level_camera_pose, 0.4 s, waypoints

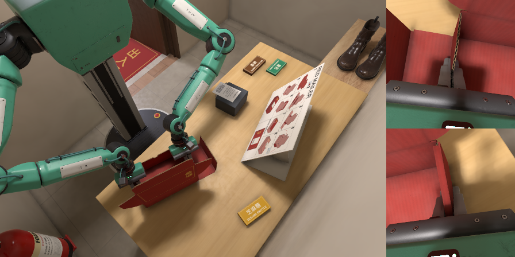R -291 968 278, 23 86 -46, -90 1 -43, 10. L -83 968 385, 25 83 -50, -90 0 -44, 3. Base. Camera 994, -7 86 51, 100 8 0
R427742319523586454410501457010 L479742346525583450410500456003 B500500500

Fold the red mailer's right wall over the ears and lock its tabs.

R427745319523585452409500458015 L479743346524582449410500457000
